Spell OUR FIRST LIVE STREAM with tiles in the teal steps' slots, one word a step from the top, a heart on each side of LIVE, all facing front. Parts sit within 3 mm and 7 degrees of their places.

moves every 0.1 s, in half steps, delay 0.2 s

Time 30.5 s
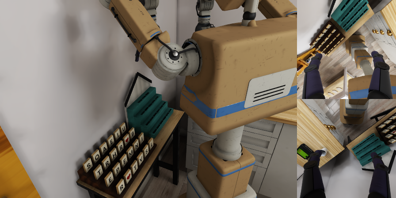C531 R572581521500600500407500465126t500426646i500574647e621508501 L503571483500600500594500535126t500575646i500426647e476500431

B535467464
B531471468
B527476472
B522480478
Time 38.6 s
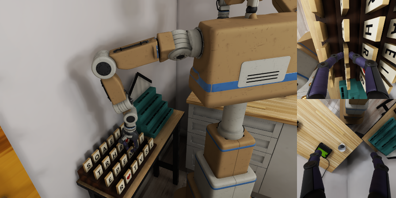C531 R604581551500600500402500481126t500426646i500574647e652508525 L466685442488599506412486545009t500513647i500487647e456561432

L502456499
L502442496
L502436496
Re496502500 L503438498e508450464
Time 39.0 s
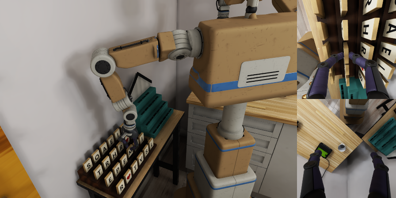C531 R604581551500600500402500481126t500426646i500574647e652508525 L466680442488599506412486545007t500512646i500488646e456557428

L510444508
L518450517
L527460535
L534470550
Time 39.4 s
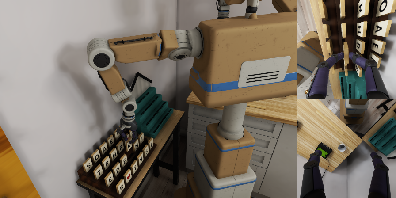C531 R604581551500600500402500481126t500426646i500574647e652508525 L466668442488599506412486545007t500512646i500488646e458547420

L542478563
L550486572
L555494584
L559498590
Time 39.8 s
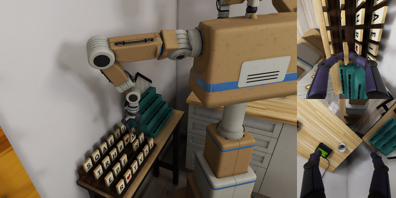C531 R604581551500600500402500481126t500426646i500574647e652508525 L472662452488599506412486545007t500512646i500488646e457547421

L562502595
L564508599497500499500
L563512597e526558635
L563514597e535544631
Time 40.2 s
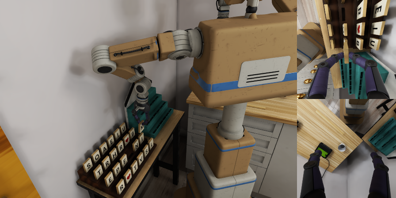C531 R604581551500600500402500481126t500426646i500574647e652508525 L483661471488599507412486545007t500512646i500488646e456560439

L563516600
L563518597500500500500
L563520597
L562522595
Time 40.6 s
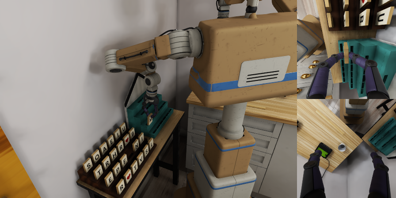C531 R604581551500600500402500481126t500426646i500574647e652508525 L495665491489599505412487545007t500512646i500488646e462570465

L561522594500500500500
L560522595
L561524594
L560526592
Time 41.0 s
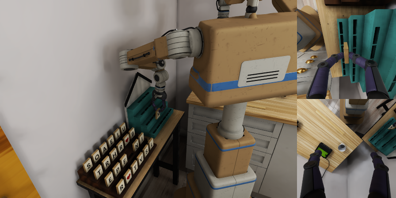C531 R604581551500600500402500481126t500426646i500574647e652508525 L506670510489599505412488545007t500512646i500488646e475577483

L557524587
L552524583
L547522575
L540520564
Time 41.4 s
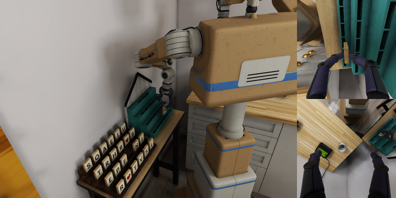C531 R604581551500600500402500481126t500426646i500574647e652508525 L519676532489599504412488545007t500512646i500488646e492581496

L532516551
L523514537
L514510519502500499500
hold
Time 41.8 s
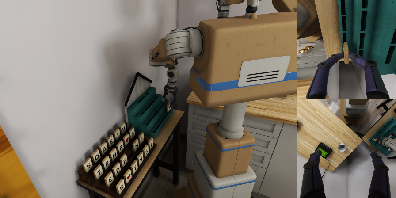C531 R604581551500600500402500481126t500426646i500574647e652508525 L527681546489599505412488545007t500512646i500488646e511582504

hold
hold
hold
hold
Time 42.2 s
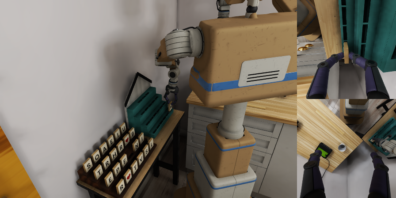C531 R604581551500600500402500481126t500426646i500574647e652508525 L529682549490599505412489545007t500512646i500488646e516583505

hold
L500496496
L499496494
hold
hold
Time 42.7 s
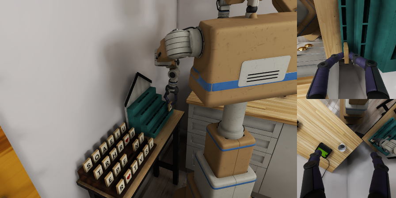C531 R604581551500600500402500481126t500426646i500574647e652508525 L529683549490599505412489545007t500512646i500488646e516583504

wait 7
L502500499499500498500
L502504499
L503506498497500499500
L500506496
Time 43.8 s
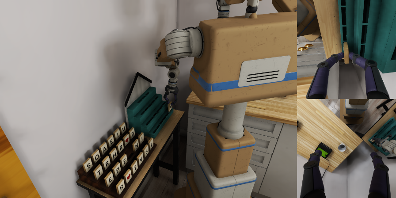C531 R604581551500600500402500481126t500426646i500574647e652508525 L529683549490599505411489545007t500512646i500488646e516583504

L501506494
L500508496
L500508496
L500506496
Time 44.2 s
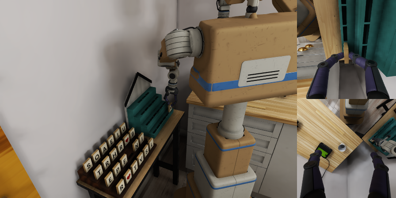C531 R604581551500600500402500481126t500426646i500574647e652508525 L529685549491599503411490545007t500512646i500488646e520584505

L501504494
hold
L501494494
hold
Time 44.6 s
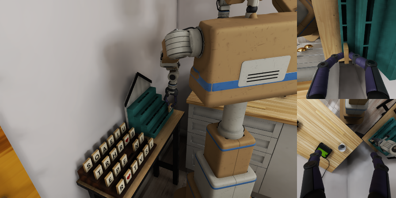C531 R604581551500600500402500481126t500426646i500574647e652508525 L529687549490599503411490545007t500512645i500488646e524585504

hold
hold
hold
hold
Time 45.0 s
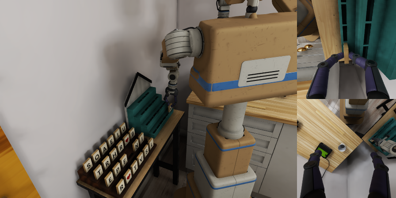C531 R604581551500600499402500481126t500426646i500574647e652508525 L529687549490599503411490545007t500512645i500488646e523585504

Lt500493497i500512495
L501494494t500498499i500504498
Lt500501500i500499500
Lt500503500i500497500
L501492494t500505500i500495500
L501486494t500506500i500494500
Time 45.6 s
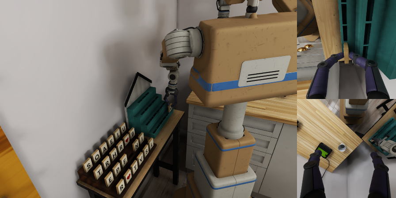C531 R604581551500600500402500481126t500426646i500574647e652508525 L529687549490599504411490545009t500513646i500487646e523585504

L499474494i500496500
L497462492
L486458481
L474460467
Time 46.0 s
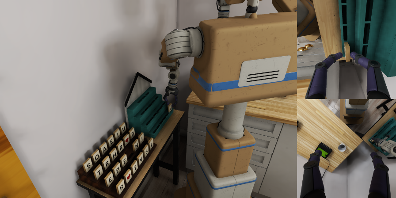C531 R604581551500600500402500481126t500426646i500574647e652508525 L529685549490599504411490545021t500519646i500482646e520584505

L460464452
L451466441
L439470430
L431472420
